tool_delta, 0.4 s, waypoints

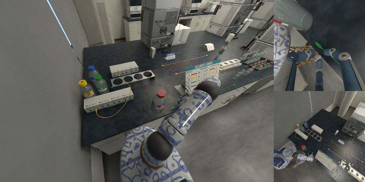R 378 664 442, -63 74 -23, 69 67 27, 29, tips 0 -23 147, 19 11 147, -20 11 146. Base. Camera 723, 0 75 66, 100 0 0

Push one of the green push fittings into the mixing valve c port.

R503478540500500500499t500500500i500500500m501500500 B500500500
